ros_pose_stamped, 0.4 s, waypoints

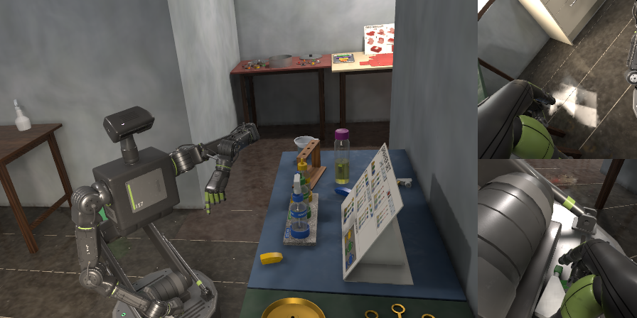R 100 -18 267, -47 3 -88, 6 100 0, 66, tips 15 -9 124, 15 99 126, 6 44 74, -10 40 66, -22 39 59. L 345 158 860, 0 0 -100, -30 95 0, 64, tips 15 7 125, 15 -100 125, 6 -44 74, -10 -40 66, -22 -39 59. Base. Camera 1461 -584 1642, -72 56 -41, 65 75 -11
right_pose: {position: {x: 0.0997, y: -0.0179, z: 0.2673}, orientation: {x: -0.027, y: -0.970, z: -0.009, w: 0.240}}
right_gripper: {position: 0.0655}
right_thumb: {thumb_x: 0.0153, thumb_y: -0.0094, thumb_z: 0.1236}
right_index: {index_x: 0.0153, index_y: 0.0986, index_z: 0.1259}
right_middle: {middle_x: 0.0060, middle_y: 0.0438, middle_z: 0.0742}
right_ring: {ring_x: -0.0098, ring_y: 0.0404, ring_z: 0.0662}
right_little: {little_x: -0.0216, little_y: 0.0390, little_z: 0.0591}
left_pose: {position: {x: 0.3453, y: 0.1576, z: 0.8603}, orientation: {x: -0.151, y: 0.989, z: 0.000, w: 0.002}}
left_gripper: {position: 0.0638}
left_thumb: {thumb_x: 0.0147, thumb_y: 0.0068, thumb_z: 0.1246}
left_index: {index_x: 0.0147, index_y: -0.1002, index_z: 0.1254}
left_middle: {middle_x: 0.0063, middle_y: -0.0437, middle_z: 0.0740}
left_ring: {ring_x: -0.0098, ring_y: -0.0398, ring_z: 0.0660}
left_little: {little_x: -0.0215, little_y: -0.0392, little_z: 0.0593}
base: {forward: 0.0000, left: 0.0000, turn_left: 0.000}

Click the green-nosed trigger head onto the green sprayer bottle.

right_pose: {position: {x: 0.0985, y: -0.0175, z: 0.2648}, orientation: {x: -0.028, y: -0.971, z: -0.004, w: 0.236}}
right_gripper: {position: 0.0657}
right_thumb: {thumb_x: 0.0153, thumb_y: -0.0093, thumb_z: 0.1236}
right_index: {index_x: 0.0152, index_y: 0.1027, index_z: 0.1240}
right_middle: {middle_x: 0.0061, middle_y: 0.0439, middle_z: 0.0739}
right_ring: {ring_x: -0.0099, ring_y: 0.0395, ring_z: 0.0656}
right_little: {little_x: -0.0211, little_y: 0.0391, little_z: 0.0575}
left_pose: {position: {x: 0.3458, y: 0.1575, z: 0.8601}, orientation: {x: -0.151, y: 0.989, z: 0.001, w: 0.001}}
left_gripper: {position: 0.0633}
left_thumb: {thumb_x: 0.0146, thumb_y: 0.0069, thumb_z: 0.1247}
left_index: {index_x: 0.0147, index_y: -0.1003, index_z: 0.1257}
left_middle: {middle_x: 0.0063, middle_y: -0.0437, middle_z: 0.0741}
left_ring: {ring_x: -0.0098, ring_y: -0.0399, ring_z: 0.0661}
left_little: {little_x: -0.0210, little_y: -0.0391, little_z: 0.0584}
base: {forward: 0.0003, left: 0.0002, turn_left: 0.000}
